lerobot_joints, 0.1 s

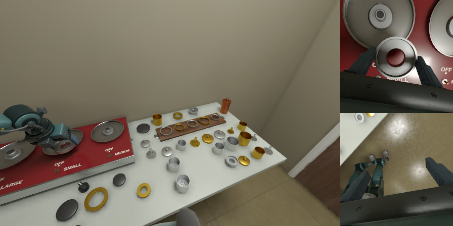R joints 131 77 -101 106 -72 115 -148, 358 -401 384, 0 0 -100, 0 -100 0, 110. L joints 83 86 -97 105 -108 62 44, 436 485 129, 32 11 -94, 35 -94 0, 79. Torso joints 479. Base. Camera 116 9 571, 79 8 -60, 11 -99 0
{"right_j1.pos": 131.1, "right_j2.pos": 77.1, "right_j3.pos": -101.1, "right_j4.pos": 105.9, "right_j5.pos": -72.3, "right_j6.pos": 115.1, "right_j7.pos": -148.0, "right_grip.pos": 100, "left_j1.pos": 82.8, "left_j2.pos": 86.5, "left_j3.pos": -96.9, "left_j4.pos": 104.9, "left_j5.pos": -108.0, "left_j6.pos": 61.7, "left_j7.pos": 44.2, "left_grip.pos": 72, "t1.pos": 478.8, "forward.pos": 0.0, "left.pos": 0.0, "turn_left.pos": 0.0}

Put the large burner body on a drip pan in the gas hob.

{"right_j1.pos": 131.1, "right_j2.pos": 77.1, "right_j3.pos": -101.1, "right_j4.pos": 105.9, "right_j5.pos": -72.3, "right_j6.pos": 115.1, "right_j7.pos": -148.0, "right_grip.pos": 100, "left_j1.pos": 81.5, "left_j2.pos": 89.6, "left_j3.pos": -95.4, "left_j4.pos": 96.2, "left_j5.pos": -103.1, "left_j6.pos": 59.2, "left_j7.pos": 33.4, "left_grip.pos": 61, "t1.pos": 478.9, "forward.pos": -0.1, "left.pos": 0.0, "turn_left.pos": 0.0}
